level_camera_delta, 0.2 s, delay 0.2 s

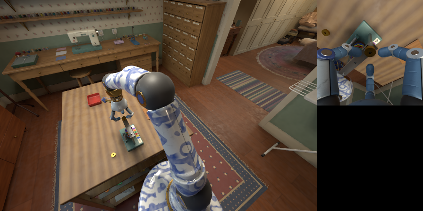R -211 564 454, 1 100 0, 72 -1 70, 38, tips 0 -27 133, 23 13 132, -23 14 132. Base. Camera 720, 0 72 70, 100 0 0

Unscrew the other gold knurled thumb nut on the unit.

R500522500500500500501t500500500i500500500m500500500 B500500500
